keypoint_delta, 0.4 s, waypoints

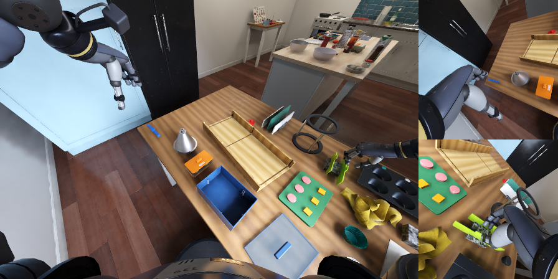R 642 538 332, 0 100 0, -76 0 65, 18, tips 15 30 124, 23 63 125, 6 63 125, -10 40 66, -22 39 60. L -222 206 356, 0 100 0, 0 0 -100, 96, tips 15 12 123, 21 -106 124, 4 -106 125, -13 -107 122, -28 -104 102. Base. Head 0 49. Camera 639, 0 75 66, 100 0 0

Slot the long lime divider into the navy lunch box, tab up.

R502540500503500496497500502t500500500i500500500m500500500r500500500l500500500 L500500500 B500500500
